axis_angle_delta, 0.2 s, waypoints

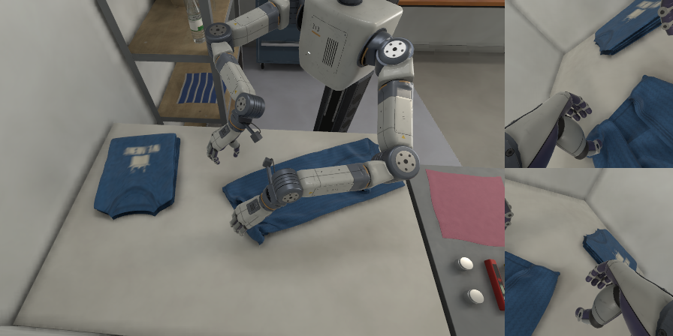R 612 42 907, 0 0 -100, 96 -29 0, 52, tips 15 13 124, 21 80 126, 4 80 125, -13 81 122, -28 83 109. L 683 269 874, 0 0 -100, -93 36 0, 52, tips 15 -13 124, 21 -80 125, 4 -80 125, -13 -80 122, -28 -82 109. Base. Camera 842 520 1641, -32 -44 -84, -79 61 -2

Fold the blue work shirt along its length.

right position: 1.0 2.6 0.3; rotation: -0.05 -0.07 -1.00 2.3; gripper: 5.2; thumb: 0.0 0.0 0.0; index: 0.0 0.0 0.0; middle: 0.0 0.0 0.0; ring: 0.0 -0.1 0.0; little: 0.0 0.0 0.0
left position: 0.8 3.1 2.9; rotation: -0.02 -0.02 -1.00 0.5; gripper: 5.2; thumb: 0.0 0.1 0.0; index: 0.0 0.0 0.0; middle: 0.0 0.0 0.0; ring: 0.0 0.0 0.0; little: 0.0 0.0 0.0
base: 0.0 0.0 0.0
